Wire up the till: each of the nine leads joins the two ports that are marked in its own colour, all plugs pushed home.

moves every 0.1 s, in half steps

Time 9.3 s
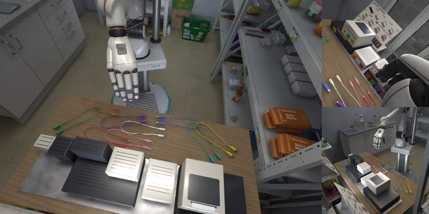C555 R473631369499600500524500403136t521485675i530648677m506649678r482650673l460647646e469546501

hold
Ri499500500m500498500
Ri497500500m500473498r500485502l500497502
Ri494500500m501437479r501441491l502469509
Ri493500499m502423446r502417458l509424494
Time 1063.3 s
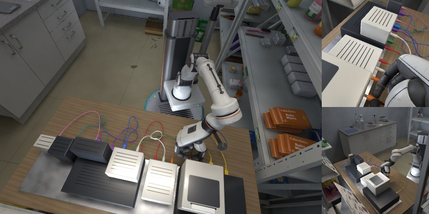C555 R541678301520592466405528517000t525553655i526577657m509564589r486561579l469560572e559641421

hold
R500496500t502513494i502488494
Rt503515492i502486492
Rt503517491i502484491
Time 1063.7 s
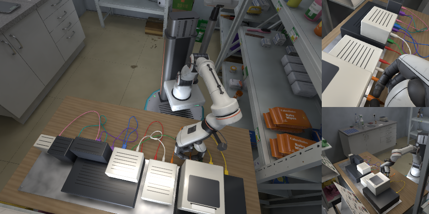C555 R541678300520592465405528517000t525553655i527577657m509564589r486561579l469560572e559641421

Rt503520489i503482489
Rt503522488i502479487
R502494499t504522488i500479486
Rt505518490i502483489m500500499
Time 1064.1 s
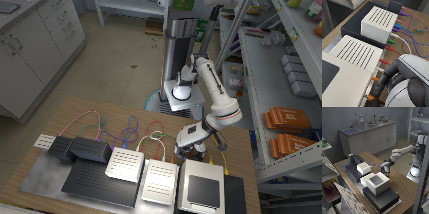C555 R541678300520592465405528517000t523553655i527577657m509564589r486561579l469560572e559641421

Rt505514493i502487492r500501499l500500499
R499498498t504515492i502485491
R498498497t505518490i503483489
Rt505520488i504482488l501500501
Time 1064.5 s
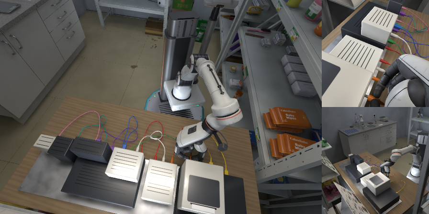C555 R541677300520592465405528517000t524553655i526577657m509564588r486562579l468560571e559642420

Rt505522487i504480487m500500501r499500500
hold
hold
hold
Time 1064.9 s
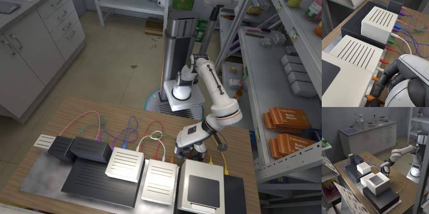C555 R541678300520592465406528518000t524553655i527578657m509564589r485562579l468560572e559642420

hold
hold
hold
hold
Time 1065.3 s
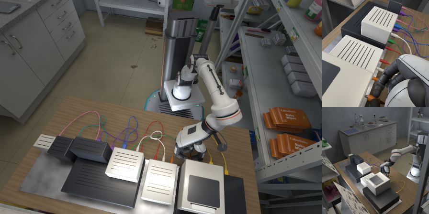C555 R541678300520592466406528518000t524553655i527578657m509564589r485562579l468560572e559642420

R499494498
R501494497
R499496496
R499496496
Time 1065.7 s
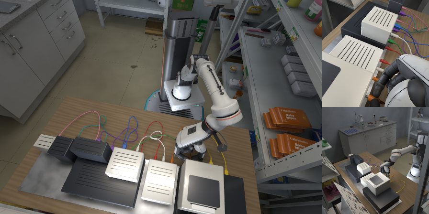C555 R541678300520592466406528518000t524553655i527578658m509564589r485562579l468560572e559642419

R499494496
R499494496
hold
R501496497
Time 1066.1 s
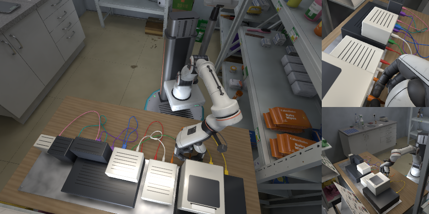C555 R541678299520592466406528518000t523553655i527578658m509564589r485562579l468560572e559642419

hold
Rt507522487i503479486
hold
hold
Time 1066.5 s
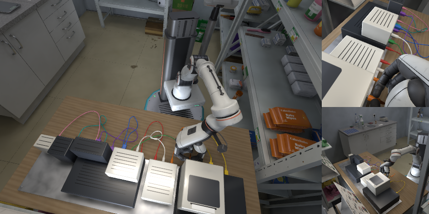C555 R541678299520592466406528518000t523553655i527578658m509564589r485562579l468560572e559642419

hold
hold
R501498497500502500500
R501498497500506500500
hold
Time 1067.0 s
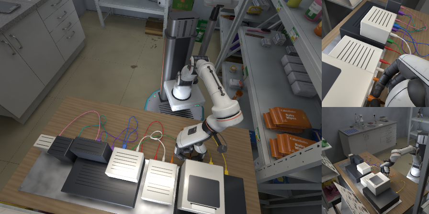C555 R541678299520592465406528520000t523553655i527578657m509564589r485562579l468560572e559643418

R499498496
R498498494
R499498491
hold
